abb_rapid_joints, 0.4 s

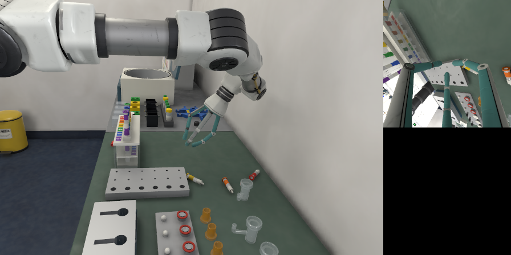R joints 19 96 -53 64 -42 80 -79, 343 -612 121, 4 51 -86, -81 -49 -32, 32, tips 0 -22 200, 20 11 200, -19 11 200. Torso joints 401. Base. Camera -460 -444 541, 89 -19 -40, -18 -98 8
MoveAbsJ [19.3,95.6,-53.1,64.5,-41.9,79.5,-78.5], vmax, fine, tool0;
g_MoveTo 32.0;
Set_thumb [0.0,-22.2,199.5];
Set_index [19.8,11.5,199.6];
Set_middle [-19.2,11.0,199.9];
Set_torso [401.0];
Set_base [0.0,0.0,0.0];

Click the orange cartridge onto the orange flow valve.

MoveAbsJ [16.4,105.0,-59.6,72.9,-55.0,62.8,-51.9], vmax, fine, tool0;
g_MoveTo 31.9;
Set_index [19.9,11.6,199.6];
Set_middle [-18.8,10.6,199.1];
Set_base [-0.1,-0.2,0.0];
